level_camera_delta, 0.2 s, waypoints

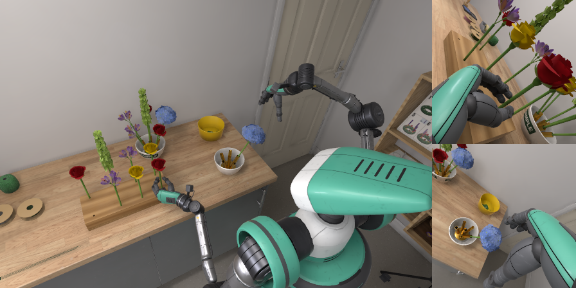R 240 604 834, 0 100 0, -47 0 88, 96, tips 15 -12 123, 21 106 124, 4 106 125, -13 107 122, -28 104 102. L -196 949 750, -35 11 93, 94 0 35, 11, tips 15 -34 124, 24 -60 126, 6 -60 126, -10 -40 66, -21 -39 60. Base. Camera 1091, 3 69 72, 100 -5 0

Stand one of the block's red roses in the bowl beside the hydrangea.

R500500500 L500500500500500500491t500495500i500507500m500506500r500500500l500500500 B500500500
